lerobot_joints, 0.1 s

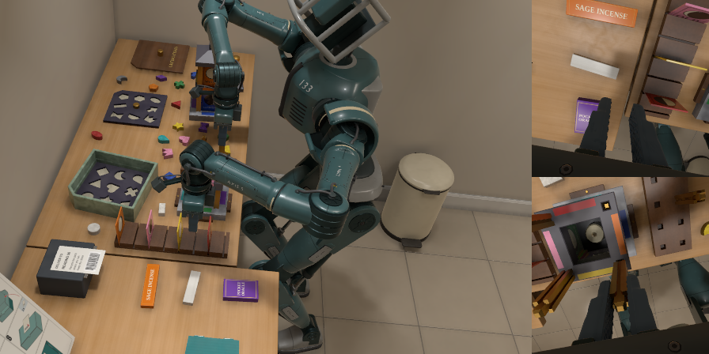R joints 113 7 -98 105 -69 79 105, 328 51 214, -1 0 -100, -18 -98 0, 15. L joints 110 70 -105 107 98 -92 26, 423 348 197, 0 -1 -100, -18 -98 1, 21. Torso joints 336. Base. Camera 509 1291 1223, -19 -72 -67, -98 15 12
{"right_j1.pos": 113.3, "right_j2.pos": 6.8, "right_j3.pos": -98.3, "right_j4.pos": 105.4, "right_j5.pos": -68.5, "right_j6.pos": 78.9, "right_j7.pos": 105.3, "right_grip.pos": 14, "left_j1.pos": 110.2, "left_j2.pos": 69.5, "left_j3.pos": -104.5, "left_j4.pos": 107.0, "left_j5.pos": 98.1, "left_j6.pos": -91.9, "left_j7.pos": 26.5, "left_grip.pos": 19, "t1.pos": 336.4, "forward.pos": 0.0, "left.pos": 0.0, "turn_left.pos": 0.0}

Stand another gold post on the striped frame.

{"right_j1.pos": 112.4, "right_j2.pos": 6.4, "right_j3.pos": -99.4, "right_j4.pos": 105.8, "right_j5.pos": -69.8, "right_j6.pos": 78.0, "right_j7.pos": 105.7, "right_grip.pos": 0, "left_j1.pos": 110.2, "left_j2.pos": 69.5, "left_j3.pos": -104.5, "left_j4.pos": 107.0, "left_j5.pos": 98.1, "left_j6.pos": -91.9, "left_j7.pos": 26.5, "left_grip.pos": 19, "t1.pos": 336.5, "forward.pos": -0.1, "left.pos": -0.1, "turn_left.pos": 0.0}
